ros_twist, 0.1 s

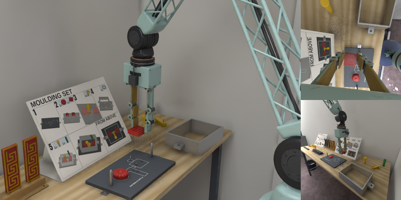R 450 -502 138, 0 -2 -100, -75 66 -1, 51. Base. Camera 515 907 702, -7 -95 -31, -100 6 2

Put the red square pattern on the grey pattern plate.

twist: {linear: {x: -0.009, y: 0.169, z: -0.090}, angular: {x: -0.04, y: -0.04, z: 0.18}}
gripper: {position: 0.039}
cmd_vel: {linear: {x: 0.000, y: 0.000}, angular: {z: 0.00}}
